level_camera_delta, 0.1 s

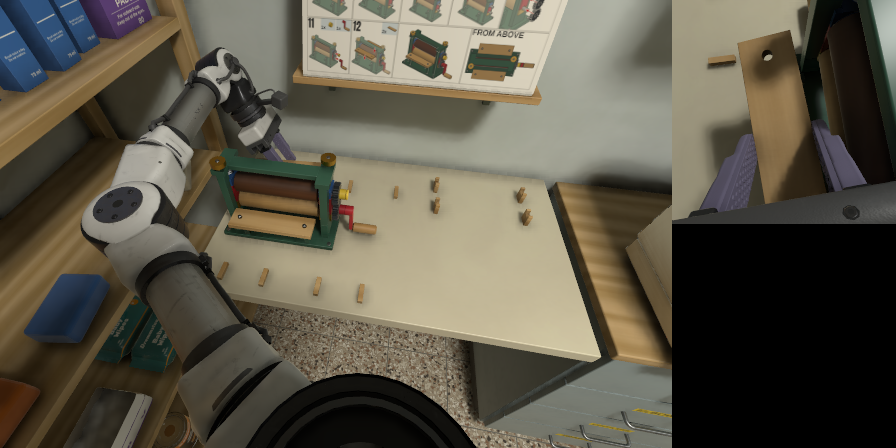R -110 479 583, 48 86 -14, -11 -10 -99, 47. Base. Head 10 50. Camera 603, 0 76 65, 100 0 0

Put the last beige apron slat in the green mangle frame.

R492517496495508500490 B500500500 E499500
